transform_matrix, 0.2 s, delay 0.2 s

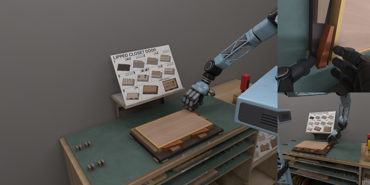R 648 -344 930, 23 48 -84, 17 84 52, 38, tips 0 -31 176, 30 29 178, 0 30 178, -30 30 178. Base. Camera -25 807 1610, 65 -65 -40, -72 -69 -5
matrix: -0.959 0.167 0.230 0.648 0.261 0.835 0.484 -0.344 -0.112 0.524 -0.844 0.930; gripper: 0.038; thumb: 0.000 -0.031 0.176; index: 0.030 0.029 0.178; middle: 0.000 0.030 0.178; ring: -0.030 0.030 0.178
base: 0.000 0.000 0.000

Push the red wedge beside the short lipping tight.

matrix: -0.913 0.033 0.406 0.682 0.243 0.843 0.480 -0.340 -0.326 0.538 -0.778 0.933; gripper: 0.044; thumb: 0.000 -0.035 0.176; index: 0.030 0.032 0.178; middle: 0.000 0.033 0.178; ring: -0.030 0.032 0.178
